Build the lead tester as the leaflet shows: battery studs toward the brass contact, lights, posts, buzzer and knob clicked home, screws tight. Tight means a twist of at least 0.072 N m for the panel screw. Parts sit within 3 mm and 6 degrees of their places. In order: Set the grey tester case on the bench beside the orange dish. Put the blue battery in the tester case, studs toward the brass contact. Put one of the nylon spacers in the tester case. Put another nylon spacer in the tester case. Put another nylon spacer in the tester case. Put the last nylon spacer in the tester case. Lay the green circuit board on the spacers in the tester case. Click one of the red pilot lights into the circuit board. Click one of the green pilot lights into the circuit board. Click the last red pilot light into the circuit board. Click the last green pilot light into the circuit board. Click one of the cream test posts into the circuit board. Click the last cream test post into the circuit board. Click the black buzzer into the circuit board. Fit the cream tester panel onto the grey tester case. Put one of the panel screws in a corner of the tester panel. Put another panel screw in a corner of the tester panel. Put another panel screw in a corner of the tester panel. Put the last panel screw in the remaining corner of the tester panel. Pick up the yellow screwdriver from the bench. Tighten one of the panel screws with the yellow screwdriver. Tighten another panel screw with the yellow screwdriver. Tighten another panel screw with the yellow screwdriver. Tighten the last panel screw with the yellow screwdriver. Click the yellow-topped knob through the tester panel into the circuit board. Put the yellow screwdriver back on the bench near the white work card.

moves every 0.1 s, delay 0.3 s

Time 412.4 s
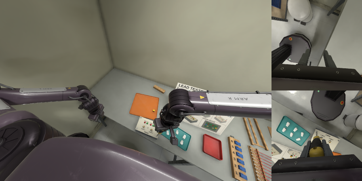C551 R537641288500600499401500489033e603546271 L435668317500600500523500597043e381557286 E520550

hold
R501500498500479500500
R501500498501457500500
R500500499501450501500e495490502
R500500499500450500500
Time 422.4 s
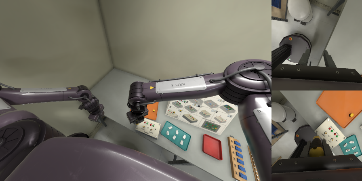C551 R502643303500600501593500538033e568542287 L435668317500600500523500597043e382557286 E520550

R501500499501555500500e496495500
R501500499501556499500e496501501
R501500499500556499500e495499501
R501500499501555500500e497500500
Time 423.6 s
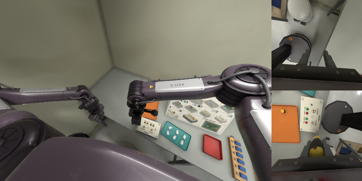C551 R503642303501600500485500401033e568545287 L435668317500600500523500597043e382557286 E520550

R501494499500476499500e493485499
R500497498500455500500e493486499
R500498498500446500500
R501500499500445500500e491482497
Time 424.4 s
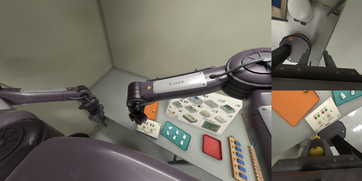C551 R503641303502600501568499427033e564535286 L435668317500600500523500597043e382557286 E520550

R500499498500445500500
R500499499500444500500
R501499499500445500500e499497499
R501499498500445501500e502501500
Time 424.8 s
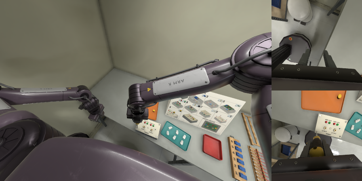C551 R503641303501600502600499503033e561527284 L435668317500600500523500597043e382557286 E520550

R501499499500445501500e500500500
R501499499500444500500e500502501
R500499498500444500500e500503501
R500499498500445500500e498500500
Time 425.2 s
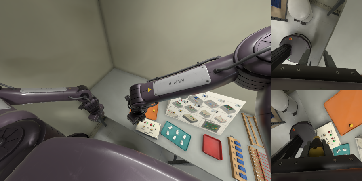C551 R503641303499600501563500578033e559524283 L435668317500600500523500597043e382557286 E520550

R500499499500445500500e498500500
R501499499500444500500e498500500
R501499498500445500500e497500500
R501499498500445500500
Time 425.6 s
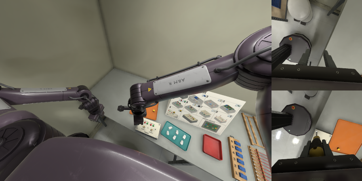C551 R502641303499600500483500599033e559524283 L435668317500600500523500597043e382557286 E520550

R501499499500444500500
R500500498500448500500
R500503498500469500500
R501505499500494500500
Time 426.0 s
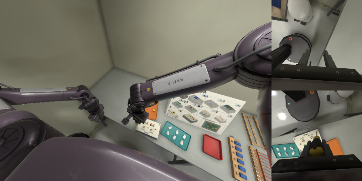C551 R502641303499600499414500551033e557522282 L435668317500600500523500597043e382557286 E520550

R501503499500522500500
R501501499500544501500e517519509
R501501499500554501500e525528511
R501500499500556501500
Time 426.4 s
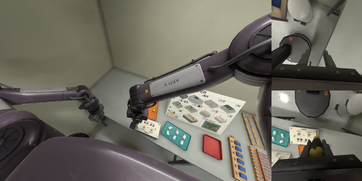C551 R503642303500600499403500522033e553520281 L435668317500600500523500597043e382557286 E520550

R501500499500557501500
R500501499500557500500
R500501499500556500500
R500501499501556500500
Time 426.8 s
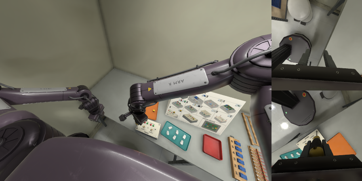C551 R503642303499600499449500586033e561528284 L435668317500600500523500597043e382557286 E520550

R501501499501556501500
R501501500501556501500e506514502
R501501500500556501500
R501501500501556500500
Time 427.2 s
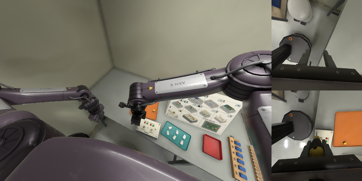C551 R502642303500600501532499595033e566537286 L435668317500600500523500597043e382557286 E520550

R501501499501556500500e503513501
R501501499501556500500e498505501
R501501499501556500500e495501501
R501501500501556500500e495500501
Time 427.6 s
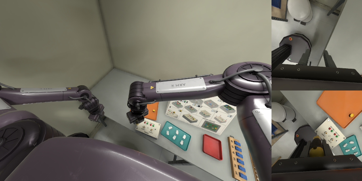C551 R502643303500600501592500538033e568544287 L435668317500600500523500597043e382557286 E520550

R501501499501556500500e497496500
R501501499501555500500e498499500
R501501499500555500500e497499500
R501501500500556500500
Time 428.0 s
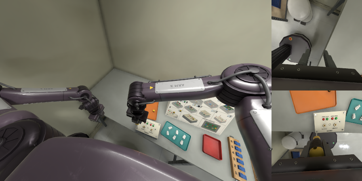C551 R503643303501600501589500455033e568545288 L435669317500600500523500597043e382557287 E520550

R501501499500556500500e496502501
R501501499501552500500
R501501498501532500500
hold
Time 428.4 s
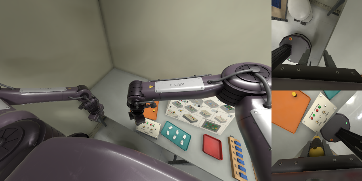C551 R503642303502600500524499403033e568545287 L435668317500600500523500597043e382557286 E520550

R501501499500501500500
hold
R501500499e497497500
R501497499e497493500
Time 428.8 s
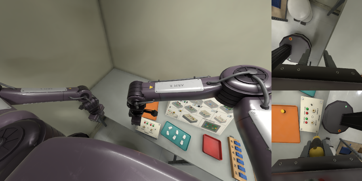C551 R503643303501600500485500401033e568546288 L435668317500600500523500597043e382557286 E520550

R501494499500496500500e496489499
R501495498500476500500e494486499
R501497498501454500500e493484498
R500498499501446500500
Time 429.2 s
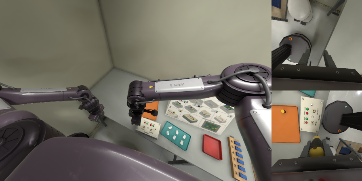C551 R503642303501600500486500401033e568545287 L435668317500600500523500597043e382557286 E520550

R501499499500445500500
R501498499500445500500e491482497
R501499499500445500500
R500499499500444500500
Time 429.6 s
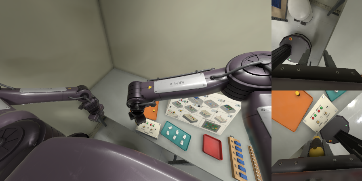C551 R503641303502600501551500414033e565537286 L435668317500600500523500597043e382557286 E520550

R500499498500445500500e489482495
R500499498500445500500
R500499499500445501500e492488496
R501499499500445501500e500498499
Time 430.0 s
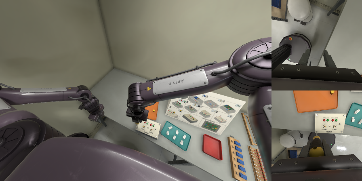C551 R503641303501600501598499482033e562530285 L435668317500600500523500597043e382557286 E520550

R501499499500444500500e500500500
R501500498500444500500e499500500
R501499498500445500500e501502501
R500499498500445500500e501503501
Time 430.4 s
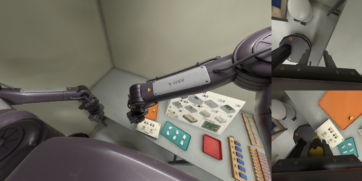C551 R503641303500600501578500562033e559525283 L435668317500600500523500597043e382557286 E520550

R500499499500445501500e498500500
R501499499500445500500e498500500
R501499498500444500500e497500500
R500499498500444500500e497500500
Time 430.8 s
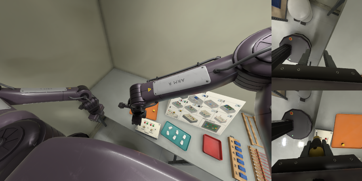C551 R502641303499600500504500600033e559525283 L435668317500600500523500597043e382557286 E520550

R501499499500445500500
R501499499500445500500
R500500498500448500500
R501503498500468500500
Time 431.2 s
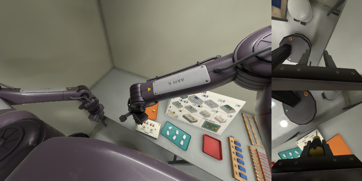C551 R502641303499600499427500568033e559524283 L435668317500600500523500597043e382557286 E520550

R501505498500493500500
R501504499500522500500
R501501499500545501500e516520509
R501501499500555501500e524528511
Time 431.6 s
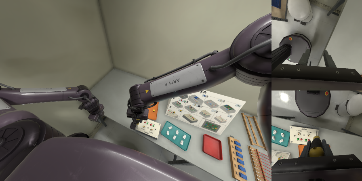C551 R503642303500600499401500517033e553520281 L435668317500600500523500597043e382557286 E520550

R501501499500556501500
R501501499500556501500
R500501499500556500500
R500501499500556500500
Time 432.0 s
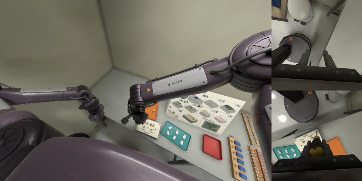C551 R502643303499600499432500573033e559527284 L435668317500600500523500597043e382557286 E520550

R501501499500556501500
R501500499500556501500
R500500499501556500500e503513502
R500500499501556500500
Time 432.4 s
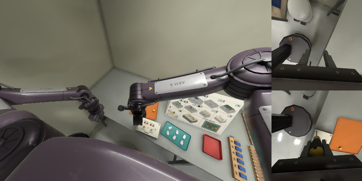C551 R503643303499600500511500599033e565535286 L435668317500600500523500597043e382557286 E520550

R501500499501556500500
R501500500500555500500e504513501
R501500500500555500500e499503501
R501500499501556500500e495499501
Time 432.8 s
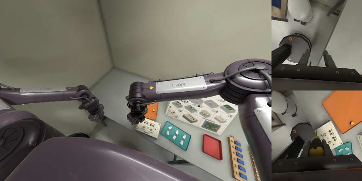C551 R502643303500600501583499556033e568542287 L435668317500600500523500597043e382557286 E520550

R501500499501556500500e495500501
R501500499501555500500e496497500
R501500499501555500500e496499500
R501500499501555499500e496500501
